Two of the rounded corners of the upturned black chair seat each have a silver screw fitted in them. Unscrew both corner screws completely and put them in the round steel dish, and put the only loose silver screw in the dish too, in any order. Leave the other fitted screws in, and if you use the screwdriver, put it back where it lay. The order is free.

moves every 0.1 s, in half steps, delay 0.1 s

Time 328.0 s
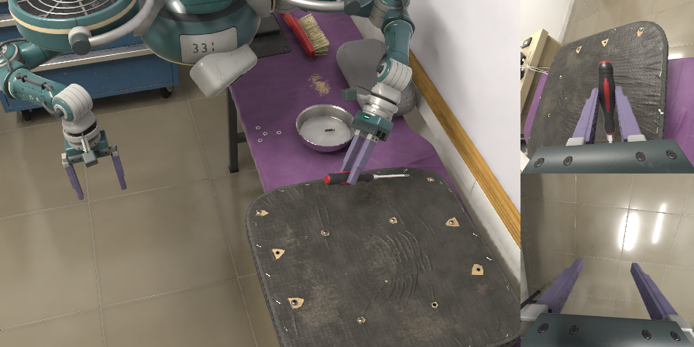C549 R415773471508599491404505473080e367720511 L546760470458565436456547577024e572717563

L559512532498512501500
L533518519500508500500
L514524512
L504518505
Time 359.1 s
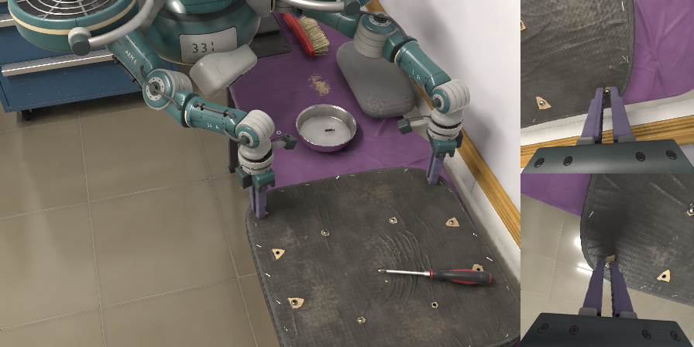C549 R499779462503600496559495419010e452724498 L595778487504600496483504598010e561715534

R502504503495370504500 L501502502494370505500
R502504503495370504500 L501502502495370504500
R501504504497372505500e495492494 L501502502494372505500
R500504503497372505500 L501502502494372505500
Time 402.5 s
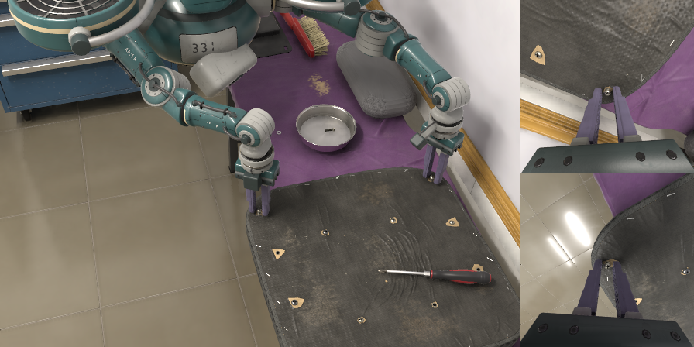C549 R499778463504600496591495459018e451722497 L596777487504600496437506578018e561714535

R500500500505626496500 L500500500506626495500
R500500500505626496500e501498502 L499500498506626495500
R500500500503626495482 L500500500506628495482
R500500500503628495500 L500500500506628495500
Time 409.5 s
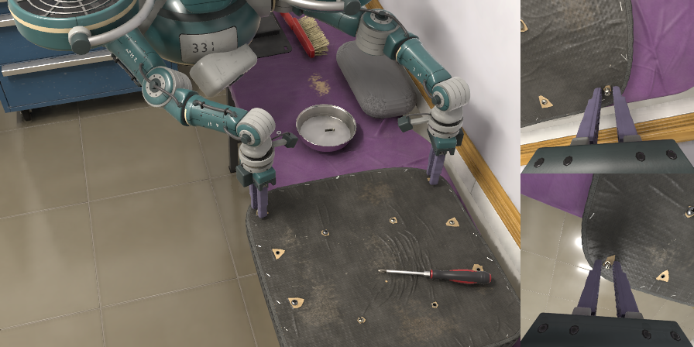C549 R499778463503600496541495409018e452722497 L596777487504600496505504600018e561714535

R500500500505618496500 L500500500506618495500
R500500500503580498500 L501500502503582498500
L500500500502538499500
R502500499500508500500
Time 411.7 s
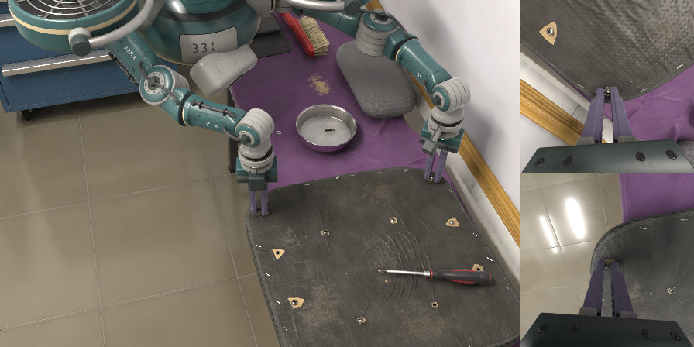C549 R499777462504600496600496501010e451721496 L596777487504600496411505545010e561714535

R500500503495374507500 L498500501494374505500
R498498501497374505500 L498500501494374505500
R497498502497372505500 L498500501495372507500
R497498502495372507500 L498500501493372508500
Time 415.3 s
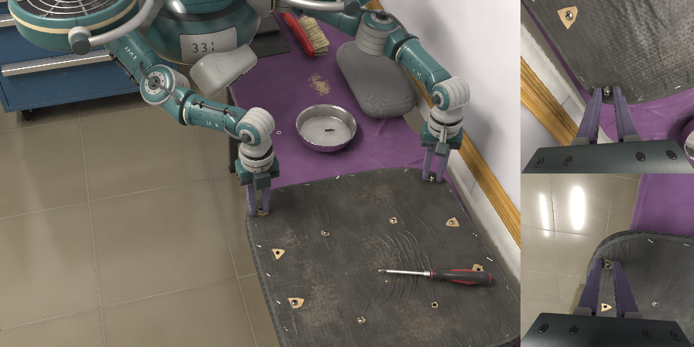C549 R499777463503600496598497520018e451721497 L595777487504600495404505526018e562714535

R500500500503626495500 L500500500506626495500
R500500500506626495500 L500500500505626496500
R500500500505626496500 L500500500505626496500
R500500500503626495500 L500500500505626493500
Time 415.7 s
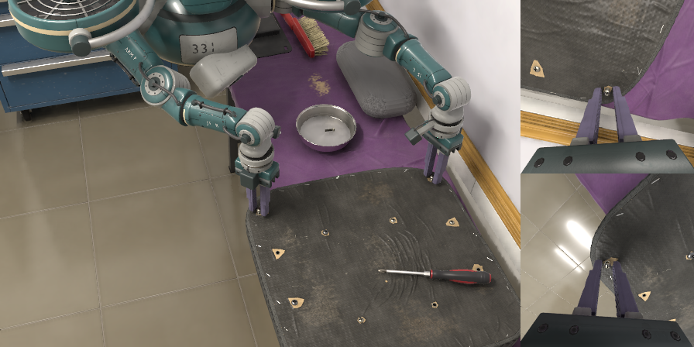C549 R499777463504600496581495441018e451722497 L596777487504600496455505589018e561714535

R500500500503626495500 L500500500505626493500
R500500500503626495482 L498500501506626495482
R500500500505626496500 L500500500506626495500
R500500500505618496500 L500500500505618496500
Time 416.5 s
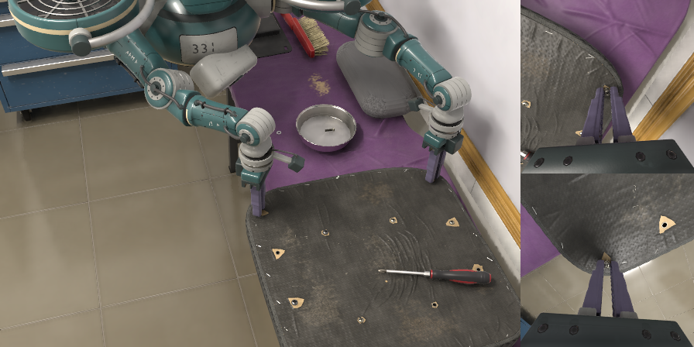C549 R499777463504600496465498406010e453723498 L596777487504600496573500568010e561714534

hold
hold
hold
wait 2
R500502500500492500500 L500500500500492500500
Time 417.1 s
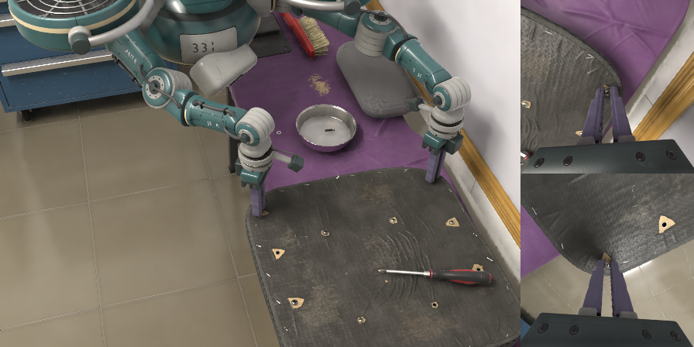C549 R499777463504600496465498406010e452723498 L596777487504600496573500568010e561714534

R500502500498454501500 L500500500498454501500
R500502500498410504500 L500500500495410504500
R500502500497380505500 L500500500494382505500
R500502500494374505500 L500500500494376505500
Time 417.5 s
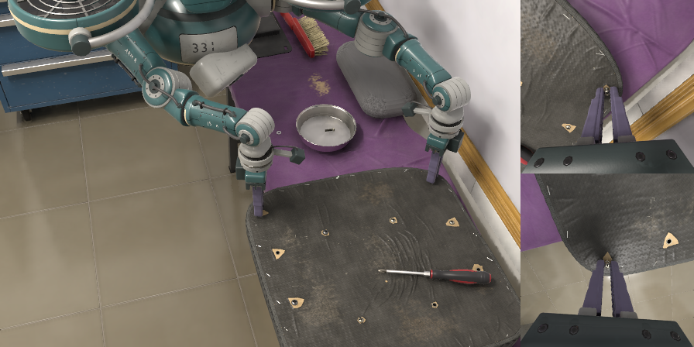C549 R499777463504600497502497400010e452722497 L596777487504600496544502590010e561714534

R500502500495372504500 L500500500494374505500
R500502500495372504500 L500500500494372505500
R501502502497374505500 L500500500494372505500
R501502502494374505500 L500500500495372507500
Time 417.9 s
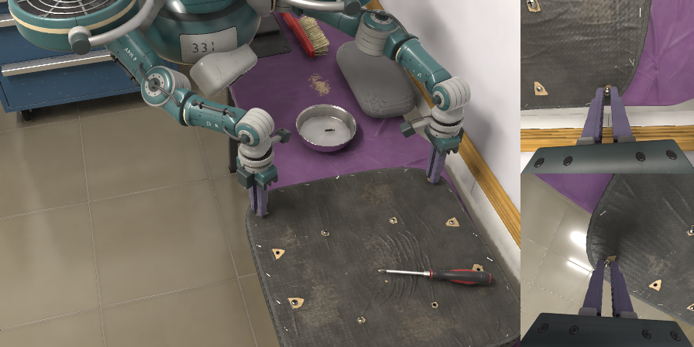C549 R499777463504600496575494434010e452722497 L596777487504600496463505593010e561714535

R500502503494374505500 L500500500495374507500
R500502503495372504500 L500500500494372505500
R500502503497374505500 L500500500494374505500
R498502501495374507500 L500500500494374505500
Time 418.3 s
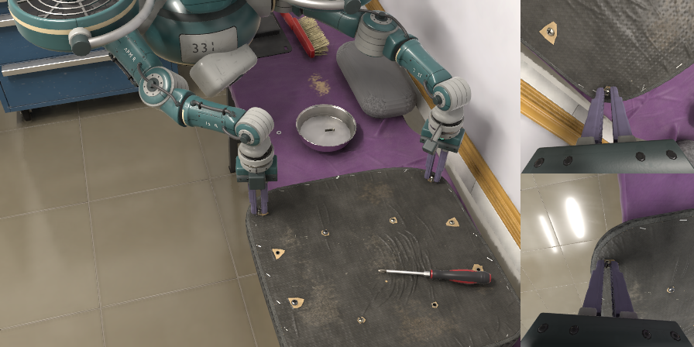C549 R499777463505600496599496511010e451722496 L596777487504600496406505535010e561714535

R498502501495374507500 L500500500494374505500
R498502501495374507500 L500500500495374504500
R498500501495374507500 L500500500494374505500
R498500501495372507500 L498500501494372505500
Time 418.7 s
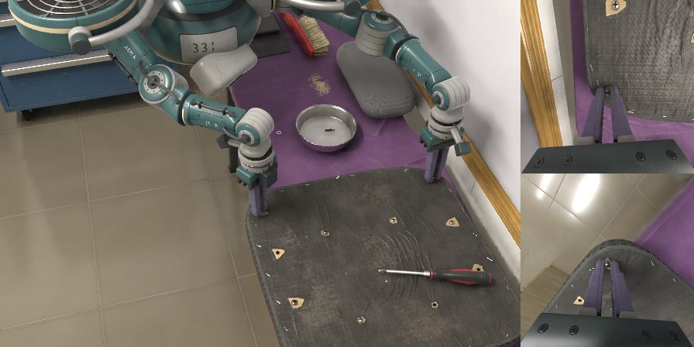C549 R499777463504600496559501581010e451721496 L596777487505600496411502455010e562714535

R498500501495374507500e499486496 L498500501494372505500
R498500501495374507500 L498500501495374507500
R498500501495372504500 L498500501495372507500e498490494
R498500501495374504500 L498500501495374507500
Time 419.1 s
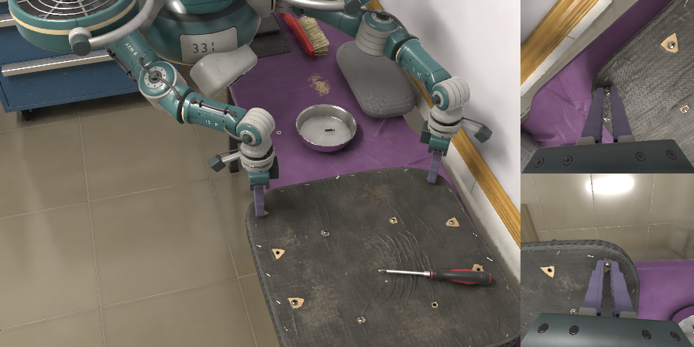C549 R499777463504600497480504598010e451719496 L596777487504600496474497404010e562715536

R497500500494372505500 L498500501494372505500
R497500500495372507500 L498500501494372505500
R497500500495372507500 L500500500494372505500
R497500500497374505500 L500500500495374507500
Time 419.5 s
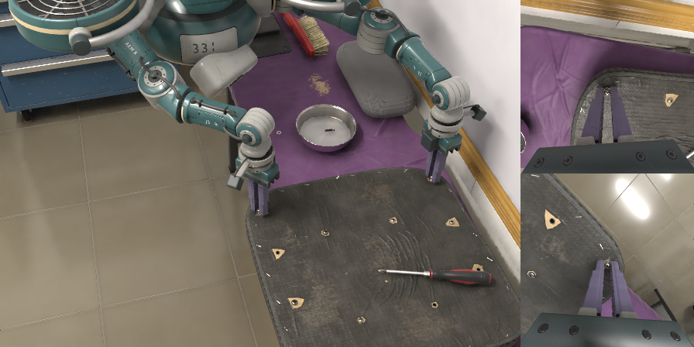C549 R499777463504600497414505550010e450718495 L596777487505600496554494416010e562714536

R499500498495374504500 L500500500495374507500
R499500498495374504515 L500500500494374505515
R500500500494374505508 L500500500495374504508
R500500500494390505500 L500500500497390505500
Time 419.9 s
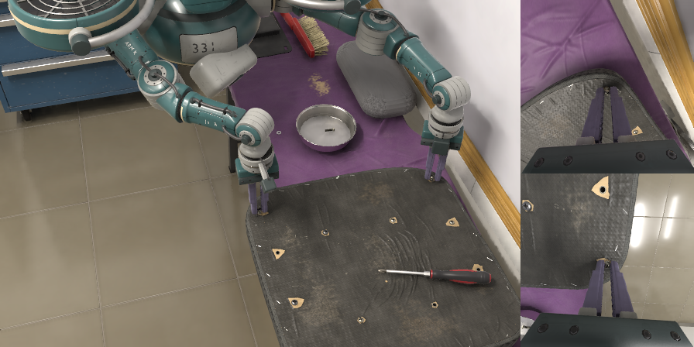C549 R499777463504600497405503470010e450718495 L596777487504600496599495484010e561714535

R500500500497466502500 L500500500500466503500
R500500500502552499500 L500500500502552499500
R500500500505610496500 L500500500503610495500
R500500500506626495500 L500500500505626493500
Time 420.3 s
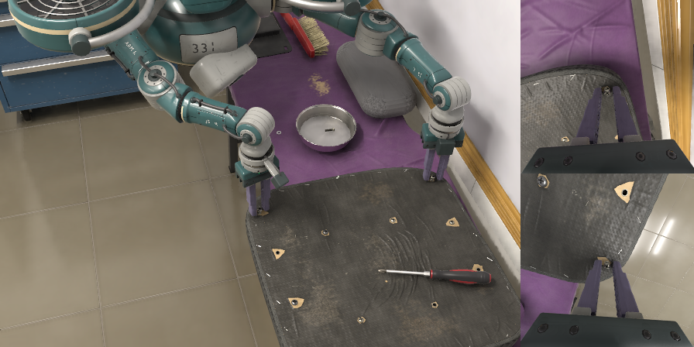C549 R499777463504600496412501453018e450718495 L596777487504600496600496502018e561714534

R500500500506626495500e501498502 L500500500506626495500
R500500500505626496500 L500500500506626495500
R500500500505626496500 L500500500505626496500
R501500502505626496500 L500500500503626495500
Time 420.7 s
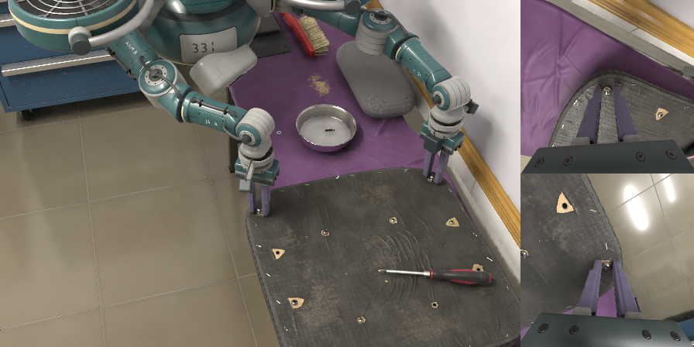C549 R499777463503600497409505542018e451718496 L596777487504600496561494421018e561714535

R501500502503626495500 L500500500505628493500
R500500500503626495500 L500500500505626493500
R499500498505626496500 L500500500506626495500
R497500500505626496500 L499500498506626495500
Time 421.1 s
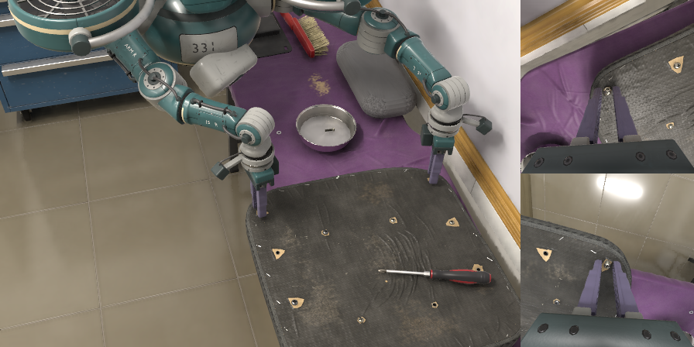C549 R499777463504600496470505595018e450719496 L596777487505600496483497402018e562714536

R501500502505626496500e501498502 L499500498506628495500
R500500500503626495500 L500500500505626496500
R500500500505626493500 L500500500505626496500
R500500500506628495500 L500500500503626495500
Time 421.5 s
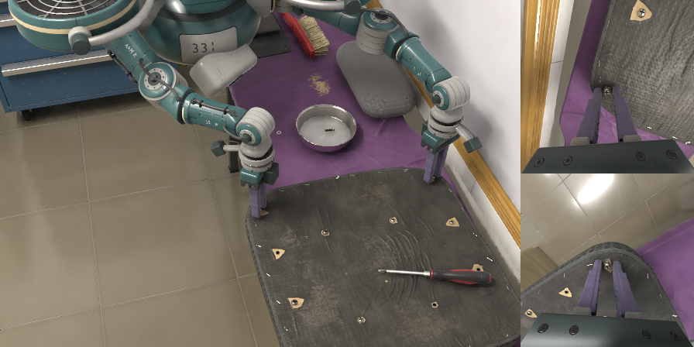C549 R499777463504600496550502586018e451720496 L596777487504600496416501446018e562714535

R500500500506626495500 L500500500505626493500
R500500500505626496500 L501500502505626493500
R500500500505626496500 L500500500506628495500
R500500500505626496500 L500500500506626495500
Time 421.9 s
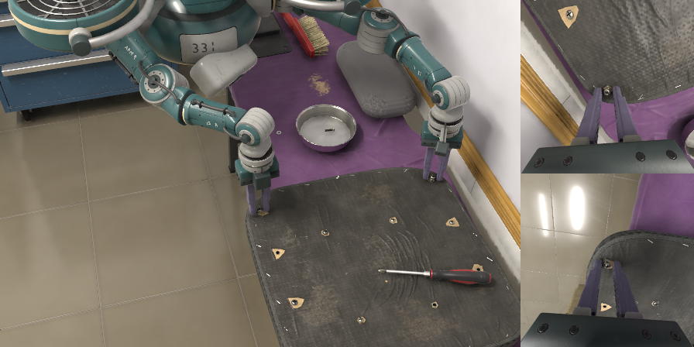C549 R499777463504600496598497521018e451721496 L596777487504600495404505526018e562714536

R500500500503626495500 L499500498506626495500
R500500500503626495500 L500500500506626495500
R500500500503626495500e499502498 L500500500505628496500
R500500500506626495500 L500500500505626496500
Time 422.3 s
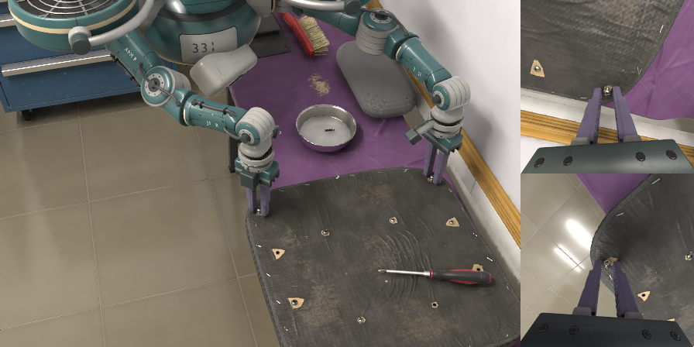C549 R499777463504600496581495442018e451722497 L596777487504600496455505589018e561714535

R500500500505626496500 L500500500506626495500
R500500500506626495482 L500500500505626493482
R501500502503626495500 L500500500505628493500
R500500500503618495500 L501500502505618496500
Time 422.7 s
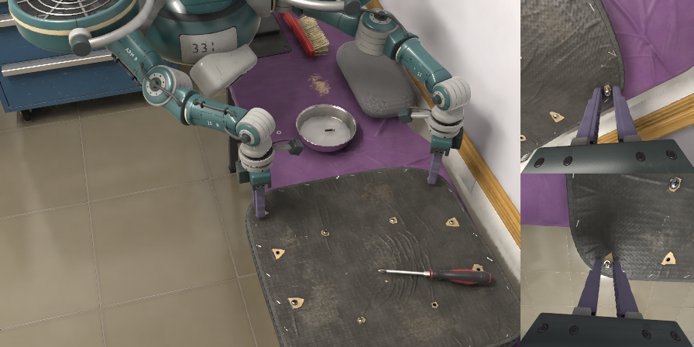C549 R499777463504600497512496401018e452722497 L596777487504600496535503593018e561714535

R500500500502580496500 L500500500505580496500
R500502500502538499500 L500500500502536499500
hold
hold
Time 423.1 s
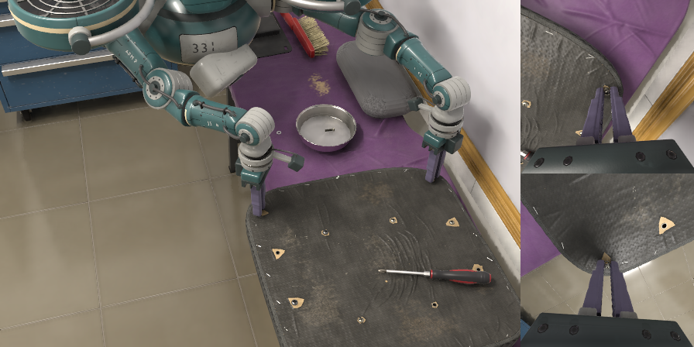C549 R499777463504600496466498406010e452723498 L596777487504600496573500568010e561714535

L500500500500500500500
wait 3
R500502500500492500500 L500502500500492500500
R500502500498452501500 L500502500498454501500
R500502500497408502500 L500500500497410502500
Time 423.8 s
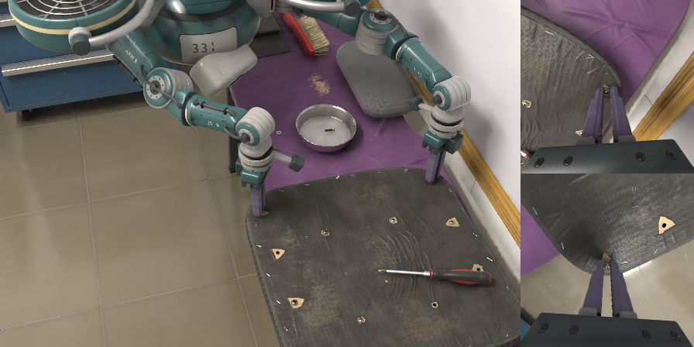C549 R499777463504600496467498406010e452723498 L596777487504600496572500569010e561714535

R500502500497380505500 L500500500494382505500
R500502500495372507500 L500500500494374505500
R500502500494370505500 L500500500494372505500
R500502500495370504500 L500500500495372507500
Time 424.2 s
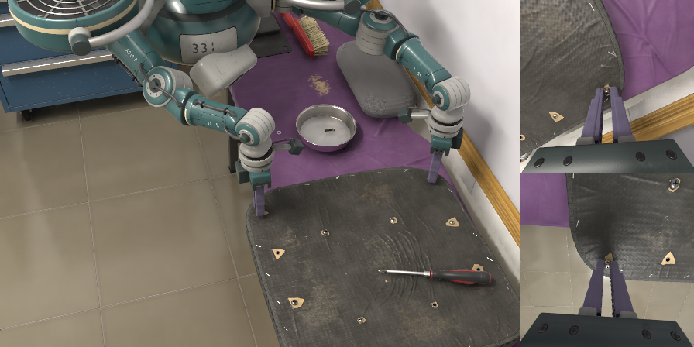C549 R499777463504600497522496403010e452722498 L596777487504600496525503597010e561714535

R500502500495372504500 L500500500494374505500
R500502500494374505500e494492492 L500500500494374505500
R500502500494374505500 L500500500494374505500
R498502501495374507500 L500500500494374505500
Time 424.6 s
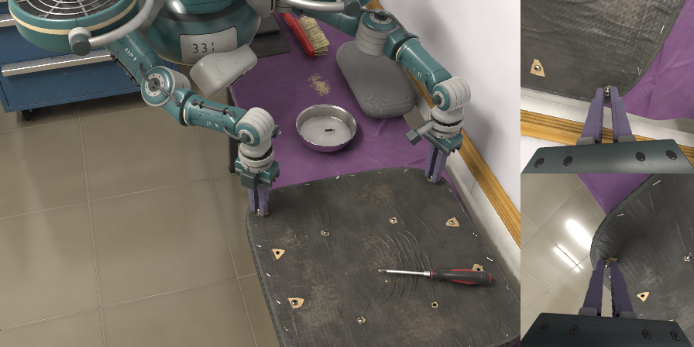C549 R499777463504600496592495462010e451722497 L596777487504600496436506577010e561714535

R498502501497374505500 L500500500494374505500
R498502501497374505500 L500500500494374505500
R498502501497372505500 L498500501494372505500
R498502501494374505500 L498500501495374507500
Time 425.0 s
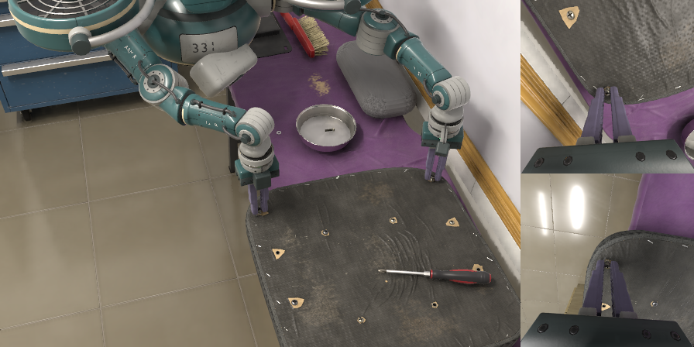C549 R499777463504600497591497542010e451720496 L596777487504600496400505505010e562714535

R498502501494372505500 L498500501495372507500
R498502501494374505500 L498500501495374507500
R498502501495374507500 L498500501494374505500
R498502501495372507500 L498500501494372505500
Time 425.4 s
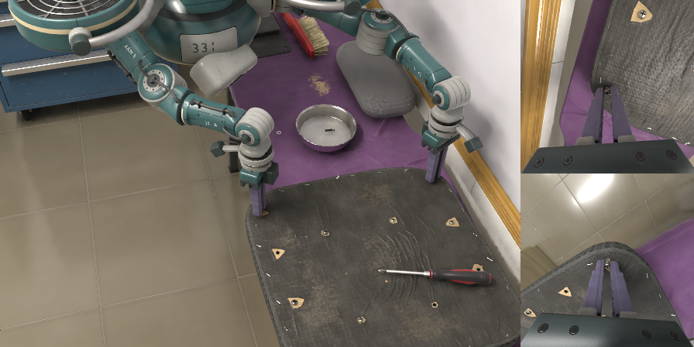C549 R499777463504600497530502595010e450720496 L596777487504600496429500430010e562714535

R498502501494374505500 L498500501494374505500
R498502501494374505500 L498500501495374507500
R498502501495372504500 L498500501495374507500
R498500501497372505500 L498500501495372507500
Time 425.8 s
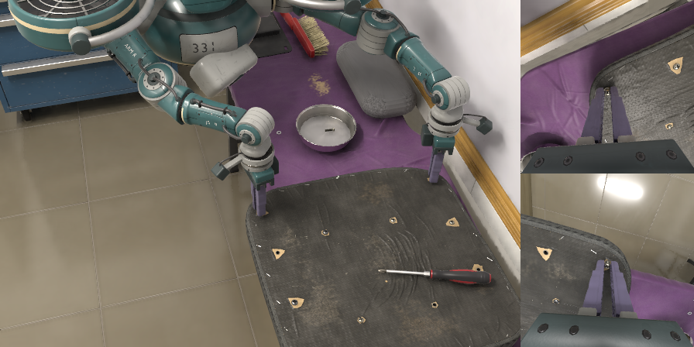C549 R499777463504600496450505586010e450719495 L596777487505600496504496400010e562714536

R498500501497372505500 L498500501494372505500
R498500501495374507500 L497500500494374505500
R498500501494374505500e499490496 L497500500494374505500
R498500501494374505514 L499500498495372507514
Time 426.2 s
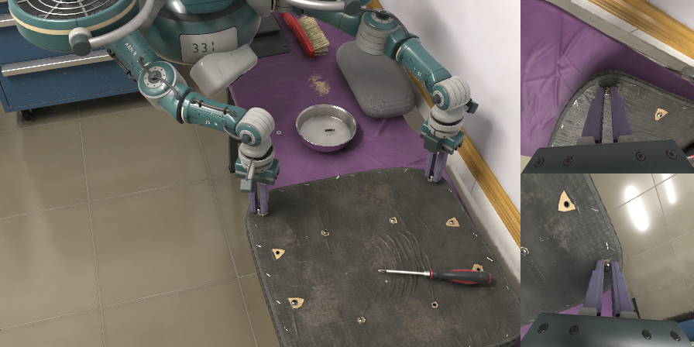C549 R499777463504600497402504521010e450719495 L596777487505600496577494436010e562714536

R500500500497372505508 L499500498495372507508
R500500500497388505500 L499500498495388507500
R500500500500466503500 L500500500498466501500
R500500500502552499500 L500500500502552499500
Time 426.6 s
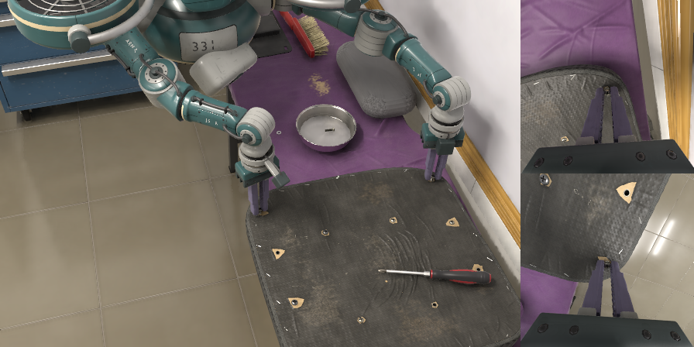C549 R499777463504600496417501444015e451717495 L596777487504600496599496511015e561714534

R500500500505610496500 L501500502503610495500
R500500500503624495500 L500500500503624495500
R500500500503628495500 L500500500505628493500
R498500501503626495500 L500500500506626495500
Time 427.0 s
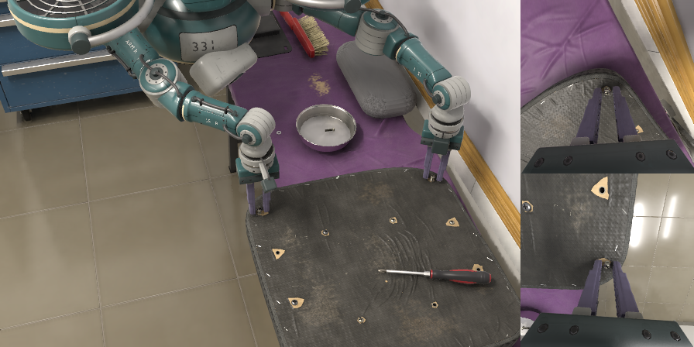C549 R499777463504600497400503491018e451718496 L596777487504600496592495462018e561714535

R500500500505626496500 L500500500506626495500
R500500500505626496500 L500500500506626495500
R500500500506626495500e499498498 L500500500505628493500
R500500500503626495500 L500500500503626495500
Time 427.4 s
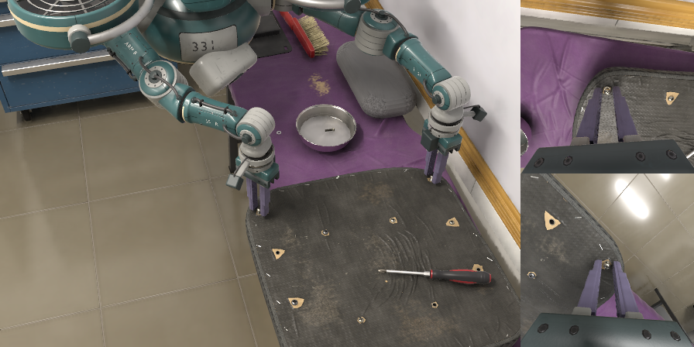C549 R499777463503600496427505568018e451719496 L596777487504600496534495406018e561714535

R499500498503626495500 L500500500505626496500
R501500502505626496500 L500500500506626495500
R500500500506626495500 L500500500505626493500
R498500501506626495500 L500500500505626493500
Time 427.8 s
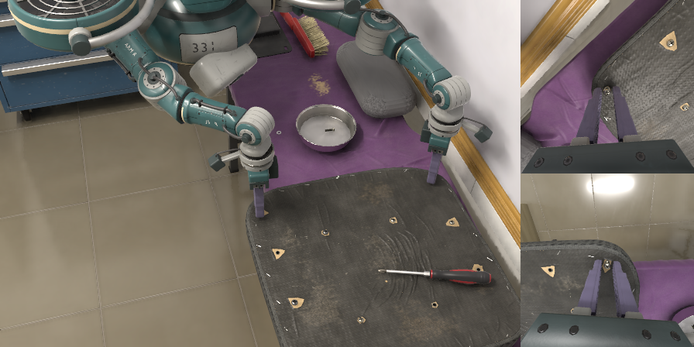C549 R499777463504600496500504600018e450719496 L596777487504600496453498412018e561714535

R498500501503628495500 L501500502506626495500
R500500500505626496500 L500500500506626495500
R502500499505626496500 L500500500505626496500
R500502500506626495500 L500500500505626496500
